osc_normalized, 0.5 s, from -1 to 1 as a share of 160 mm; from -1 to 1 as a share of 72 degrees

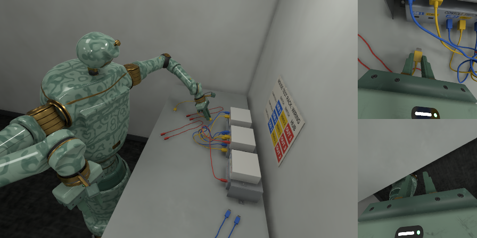R 423 -363 252, 17 -1 -98, 0 -100 0, 30. L 488 484 57, 53 5 -85, 9 -100 0, 20. Base. Camera 736 -525 793, -33 73 -60, 89 46 7

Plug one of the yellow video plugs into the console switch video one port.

[0.000, 0.000, 0.000, 0.000, 0.000, 0.000, 0.46, 0.486, -0.128, -0.095, 0.015, -0.086, 0.123, 1.00, 0.000, 0.000, 0.000]
